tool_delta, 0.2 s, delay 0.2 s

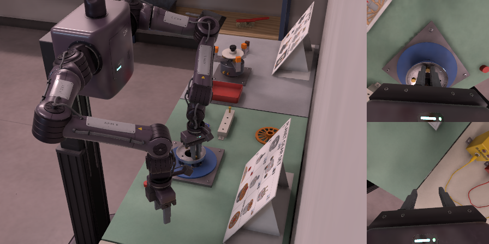R -82 1095 1047, 0 100 0, 45 0 -89, 56. L 30 1214 1467, 0 100 0, -88 0 -47, 11. Base. Camera 1289, -1 58 81, 100 2 0

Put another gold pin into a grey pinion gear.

R500500500500500500500 L500499502501500500515 B500500500
